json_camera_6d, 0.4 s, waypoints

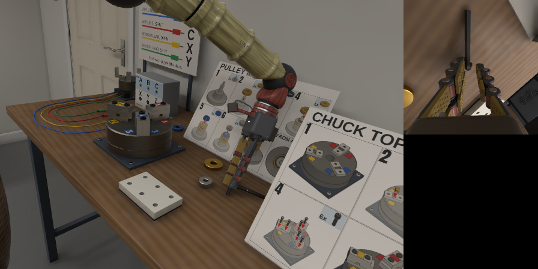R 81 115 672, -41 91 1, 9 5 -99, 18. Camera 408, 11 -91 -41
{"arm": {"position": [0.081, 0.115, 0.672], "rotation": [0.908, 0.406, 0.105, 0.093, 0.050, -0.994], "gripper": 0.018}}

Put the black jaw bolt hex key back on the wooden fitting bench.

{"arm": {"position": [0.082, 0.115, 0.674], "rotation": [0.908, 0.406, 0.105, 0.092, 0.050, -0.994], "gripper": 0.024}}
